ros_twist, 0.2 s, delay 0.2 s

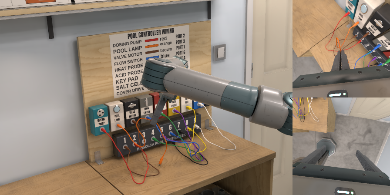R 424 -377 560, 0 0 -100, 0 -100 0, 128. L 659 376 217, 21 37 -90, 87 -49 0, 3. Base. Camera -643 1184 783, 82 -49 -29, -53 -85 -5

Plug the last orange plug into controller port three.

right_twist: {linear: {x: 0.000, y: 0.000, z: 0.000}, angular: {x: 0.00, y: 0.00, z: 0.00}}
right_gripper: {position: 0.128}
left_twist: {linear: {x: -0.115, y: 0.021, z: -0.084}, angular: {x: 0.01, y: -0.02, z: 0.09}}
left_gripper: {position: 0.000}
cmd_vel: {linear: {x: 0.000, y: 0.000}, angular: {z: 0.00}}
